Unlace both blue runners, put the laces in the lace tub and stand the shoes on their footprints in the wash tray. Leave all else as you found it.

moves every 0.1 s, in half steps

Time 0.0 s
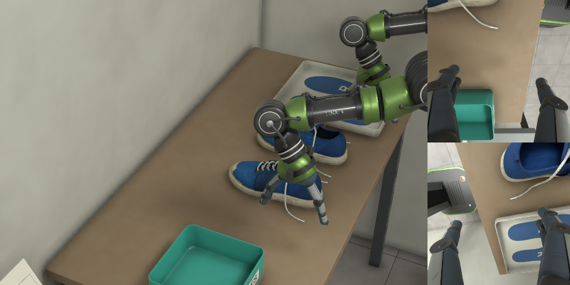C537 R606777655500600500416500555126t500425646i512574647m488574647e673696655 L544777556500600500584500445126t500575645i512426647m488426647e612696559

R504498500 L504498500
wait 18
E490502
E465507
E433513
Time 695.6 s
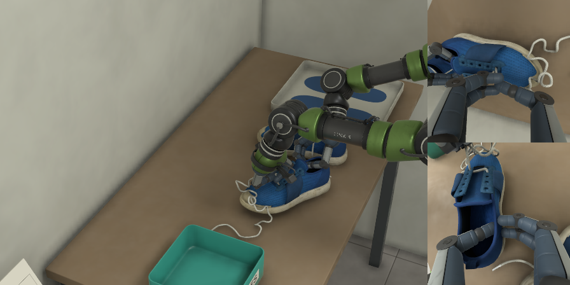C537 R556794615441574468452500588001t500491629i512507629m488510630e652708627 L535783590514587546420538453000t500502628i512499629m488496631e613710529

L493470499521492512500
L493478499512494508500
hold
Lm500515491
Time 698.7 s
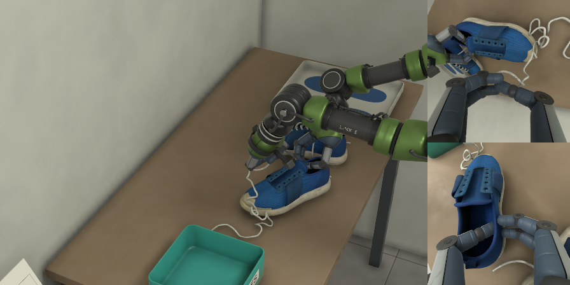C537 R556794614442575468452501588001t500490629i512507630m488510630e651708628 L530766588508584554420538453000t500502628i512499629m488496631e617711526

L500496500
hold
hold
hold
L490454487499500507500
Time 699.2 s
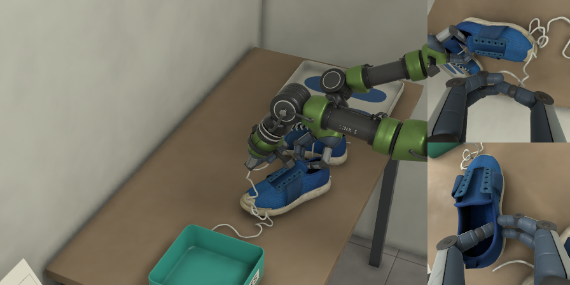C537 R556794614442575468452501588001t500490629i512507630m488510630e651708628 L530766588508584554420538453000t500502628i512499629m488496631e617711526

L477410473498500514500
L468372462496498520500
L466360458495498522500
L463356457493498523500
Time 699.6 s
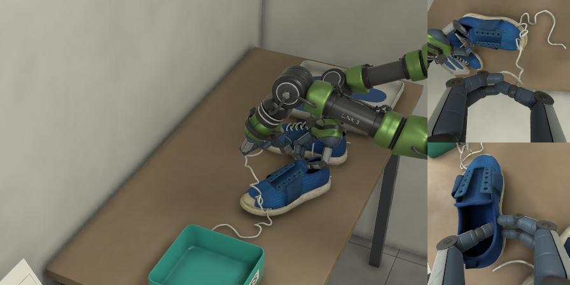C537 R556794614442575468452501588001t500490629i512507630m488510630e651708628 L525750583500585553418530452000t500502628i512499629m488496631e617711526

L463356457493498523500
L463356457493498523500
L463354457493498523500
L463354457493498523500
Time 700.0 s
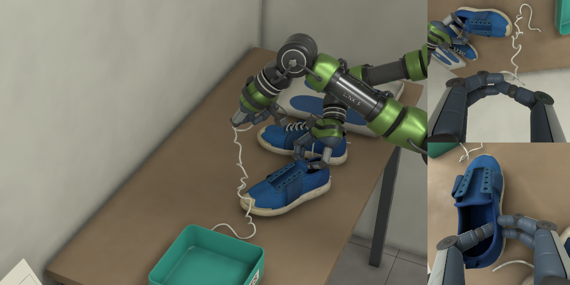C537 R556794614442575468452501588001t500490629i512507630m488510630e651708628 L519730576490586550415519450000t500502628i512499629m488496631e613710527

L463354457495500524500
L465354461495500524500
L468354462496500526500
L469352466499498527500
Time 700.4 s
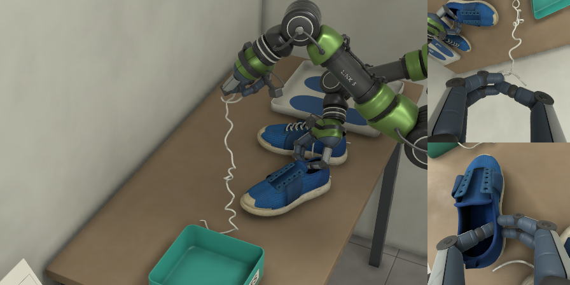C537 R556794614442575468452501588001t500490629i512507630m488510630e651708628 L512704569477585547414505450000t500502628i512499629m488496631e605709529

L473352468500498529500
L473350470502500530500
L476350471502500530500
L476350471503500531500
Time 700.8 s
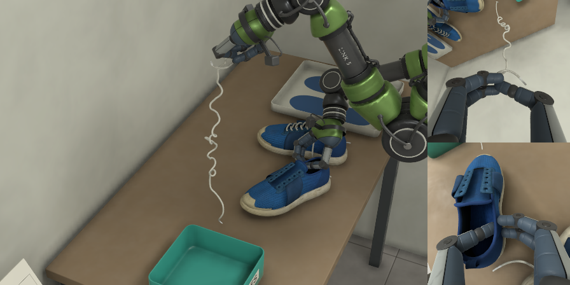C537 R556794614442575468452501588001t500490629i512507630m488510630e651708628 L507680563463580548414491449000t500502628i512499629m488496631e593705532

L476350471503500531500
L474350472503500531500
L474350472502500530500
L476352471501500530500
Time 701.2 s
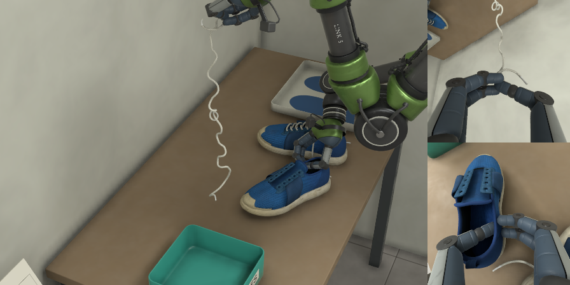C537 R556794614442575468452501588001t500490629i512507630m488510630e651708628 L502656559450572549417478449000t500502628i512499629m488496631e578699533

L477354469501500530500
L478366462499500527500
L478378451497498523500
L480400437492496517500
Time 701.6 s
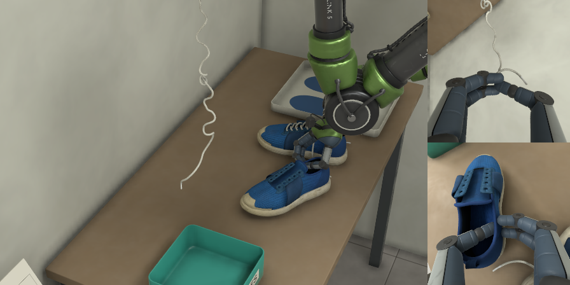C537 R556794614442575468452501588001t500490629i512507630m488510630e651708628 L498634553440564549421465449000t500502628i512499629m488496631e563689532

L481418423490494511500
L483436409485492507500
L485448399484490503500
L485454395481490502500
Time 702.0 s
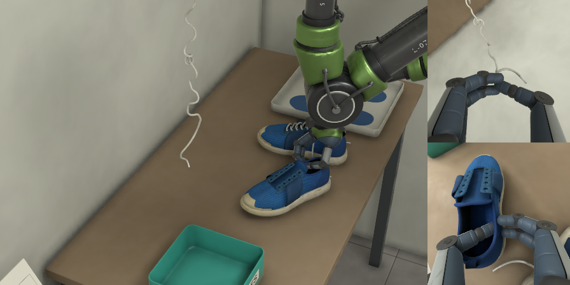C537 R556794614442575468452501588001t500490629i512507630m488510630e652708628 L494622539435564542425458449000t500502628i512499629m488496631e553680524

L487460398483490501500
L490470425487492499500
hold
L501492487
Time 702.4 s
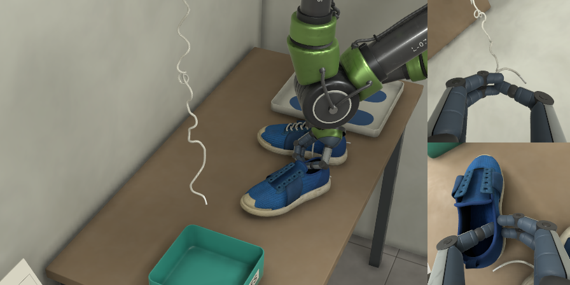C537 R556794614442575468452501588001t500490629i512507630m488510630e651708628 L492617525434567534427454449000t500502628i512499629m488496631e549674516

hold
hold
hold
hold
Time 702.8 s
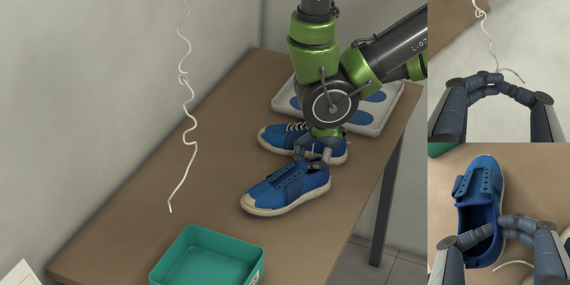C537 R556794614442575468452501588001t500490629i512507630m488510630e652708628 L492617524434567534428454449000t500502628i512499629m488496631e549674515

hold
L505498502
hold
hold
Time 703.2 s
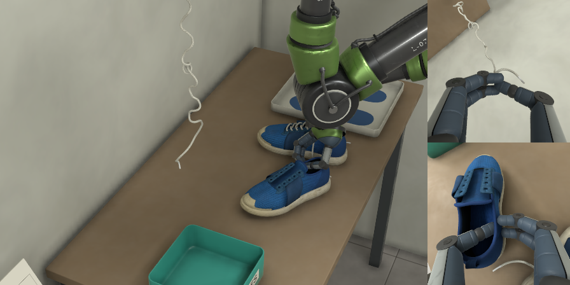C537 R556794614442575468452501588001t500490629i512507630m488510630e651708628 L492617524434567534428454449000t500502628i512499629m488496631e549674515

hold
hold
hold
hold
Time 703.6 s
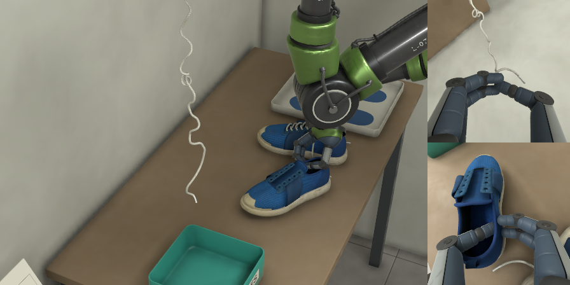C537 R556794614442575468452501588001t500490629i512507630m488510630e651708628 L492617524434567534428454449000t500502628i512499629m488496631e549674515

hold
hold
hold
hold
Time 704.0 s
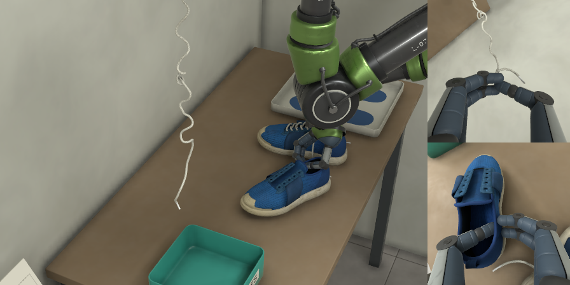C537 R556794614442575468452501588001t500490629i512507630m488510630e651708628 L492617524434567534428454449000t500502628i512499629m488496631e549674515

hold
hold
hold
hold
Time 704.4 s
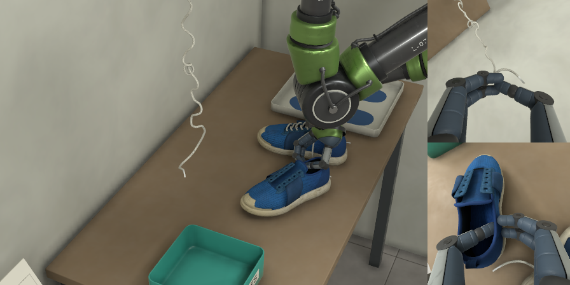C537 R556794614442575468452501588001t500490629i512507630m488510630e651708628 L492617524434567534428454449000t500502628i512499629m488496631e549674515

hold
hold
hold
hold
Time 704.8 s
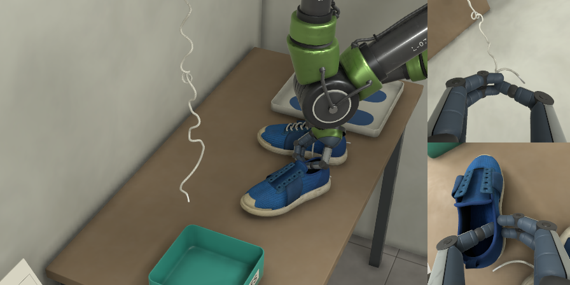C537 R556794614442575468452501588001t500490629i512507630m488510630e651708628 L492617524434567534428454449000t500502628i512499629m488496631e549674515

hold
hold
hold
hold
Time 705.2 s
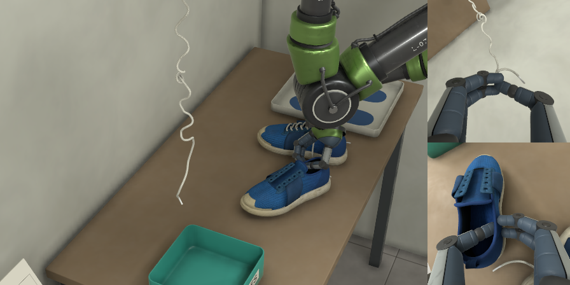C537 R556794614442575468452501588001t500490629i512507630m488510630e651708628 L492617524434567534428454449000t500502628i512499629m488496631e549674515

hold
hold
hold
hold
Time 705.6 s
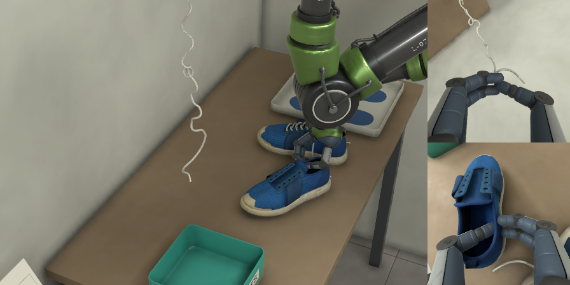C537 R556794614442575468452501588001t500490629i512507630m488510630e651708628 L492617524434567534428454449000t500502628i512499629m488496631e549674515

hold
hold
hold
hold
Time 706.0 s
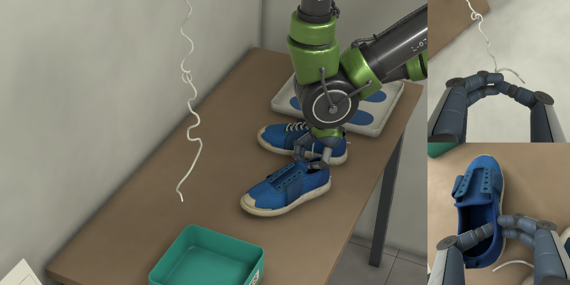C537 R556794614442575468452501588001t500490629i512507630m488510630e651708628 L492617524434567534428454449000t500502628i512499629m488496631e549674515

hold
hold
hold
hold
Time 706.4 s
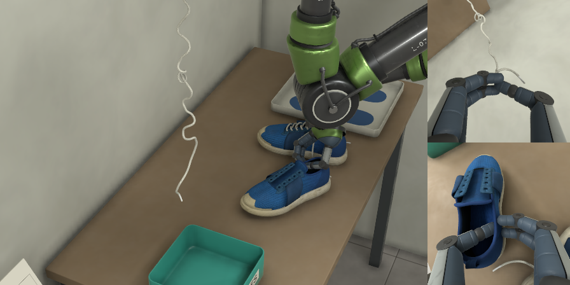C537 R556794614442575468452501588001t500490629i512507630m488510630e651708628 L492617524434567534428454449000t500502628i512499629m488496631e549674515

hold
hold
hold
hold
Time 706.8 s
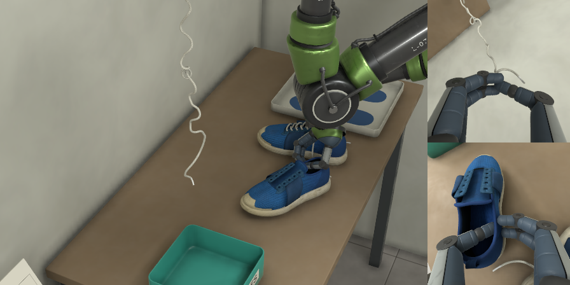C537 R556794614442575468452501588001t500490629i512507630m488510630e651708628 L492617524434567534428454449000t500502628i512499629m488496631e549674515

hold
hold
hold
hold
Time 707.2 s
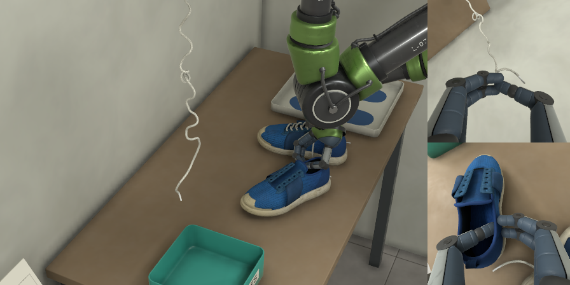C537 R556794614442575468452501588001t500490629i512507630m488510630e651708628 L492617524434567534428454449000t500502628i512499629m488496631e549674515

hold
hold
hold
hold
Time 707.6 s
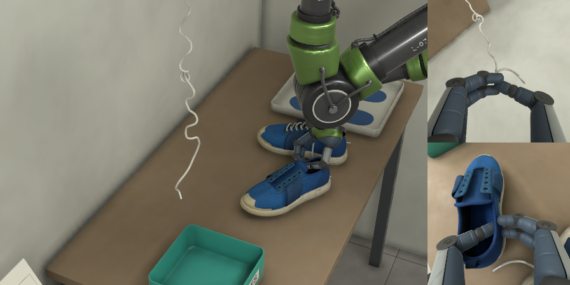C537 R556794614442575468452501588001t500490629i512507630m488510630e651708628 L492617524434567534428454449000t500502628i512499629m488496631e549674515

hold
hold
hold
hold
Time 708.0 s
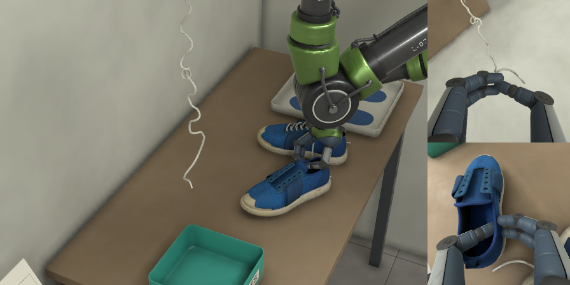C537 R556794614442575468452501588001t500490629i512507630m488510630e651708628 L492617524434567534428454449000t500502628i512499629m488496631e549674515

hold
hold
hold
hold
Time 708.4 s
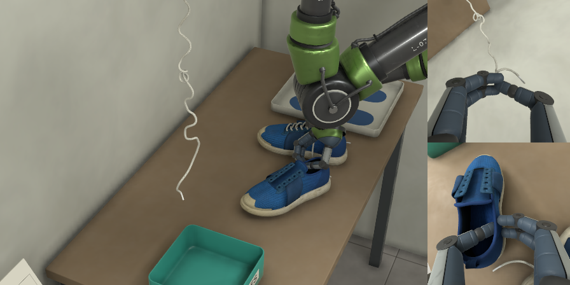C537 R556794614442575468452501588001t500490629i512507630m488510630e651708628 L492617524434567534428454449000t500502628i512499629m488496631e549674515

hold
hold
hold
hold
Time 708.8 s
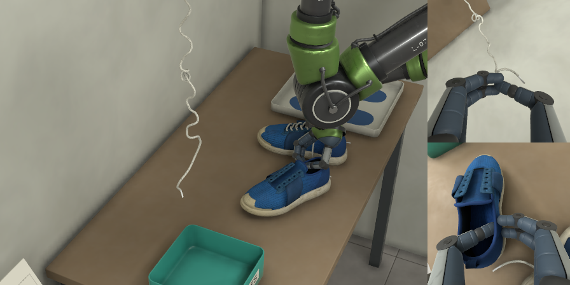C537 R556794614442575468452501588001t500490629i512507630m488510630e651708628 L492617524434567534428454449000t500502628i512499629m488496631e549674515

hold
hold
R506480499501504502500 L503546503499498494500
R502446499501512502500 L503594503500496485500
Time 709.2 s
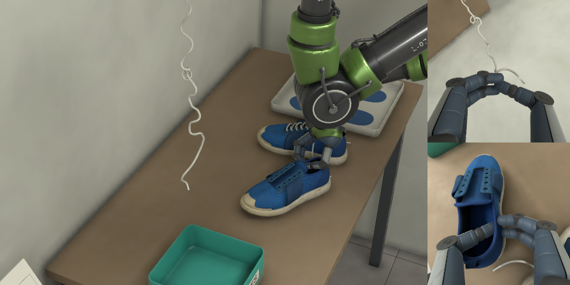C537 R556794614442575468453501588001t500490629i512507630m488510630e652708627 L492618524434567533427454449000t500502628i512499629m488496631e549674516

R498408501501520502500 L504634505501492478500
R495382504501526502500 L507644501500492476500
R502380510500530500500 L508650499501490473500
R508384518500534500500 L508652499499490474500
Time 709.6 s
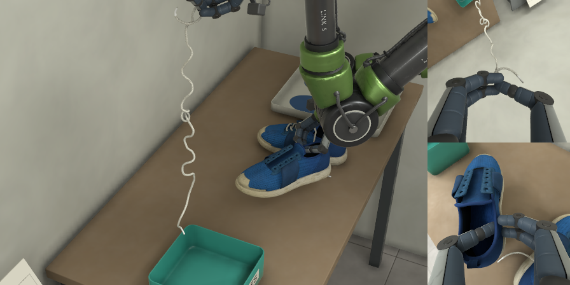C537 R555779615439576477464500593001t500491629i512507630m488510631e663710624 L492641525442575531424464445000t500502628i512499629m488496631e562688518

R515398533498540501500 L504654500501490473500
R522414549498544501500 L503654503499490474500
R532436567498548501500 L503654503499490474500
R540456579499548503500 L505654502499490474500
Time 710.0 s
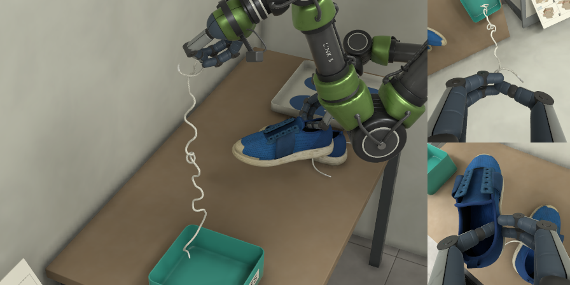C537 R558764622436576491486500599001t500491629i512507630m488510631e674711621 L493666524452583528423476441000t500502628i512499629m488496631e576698521

R547472591499548503500 L505654502499492474500
R551482598499546503500 L504652500501492473500
R558488603501546502500 L504652500501492473500
R562492608501546502500 L504654498501490473500
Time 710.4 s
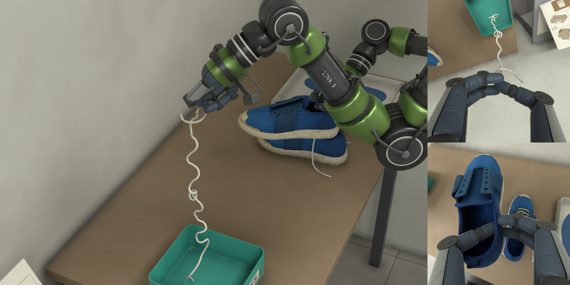C537 R565760638435576507512501599001t500491629i512507630m488510631e683710617 L493690525464589527423487437000t500502628i512499629m488496631e588704522

R568496612501544502500 L504654500499490474500
R574500616500544500500 L504654500499490474500
R577500617500542500500 L504654500499490474500
R577502612500540500500 L504654500499490474500
